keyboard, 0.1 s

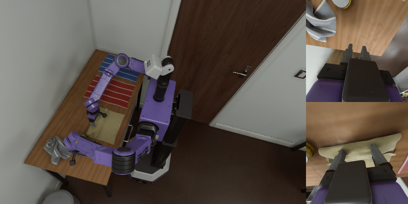R -255 1217 643, -1 100 0, 21 0 98, 80. L -273 1115 353, 0 100 0, 98 0 -21, 29. Base. Camera 1365, 11 82 56, 99 -14 0

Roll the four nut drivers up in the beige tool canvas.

R> d3
